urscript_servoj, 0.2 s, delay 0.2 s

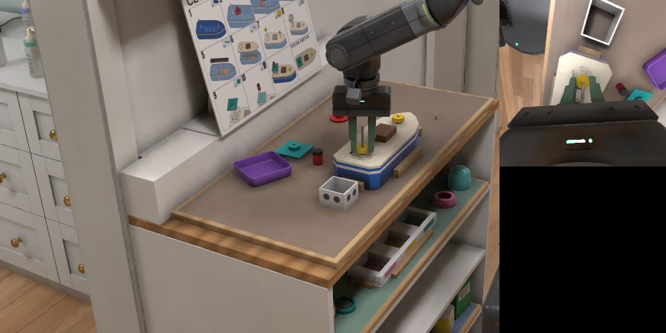R joints 6 24 96 0 60 -111, 466 -112 94, 0 0 -100, 97 26 0, 23. Torso joints 366. Base. Camera -49 1303 857, 43 -77 -47, -89 -44 -8
servoj([0.1134, 0.4143, 1.6776, 0.0001, 1.0459, -1.9458])
rq_move(201)
set_torso([0.366])
set_base([0.000, 0.000, 0.0000])

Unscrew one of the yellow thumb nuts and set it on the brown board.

servoj([0.1141, 0.4141, 1.6760, 0.0022, 1.0496, -2.7607])
rq_move(255)
set_base([0.000, 0.000, 0.0001])
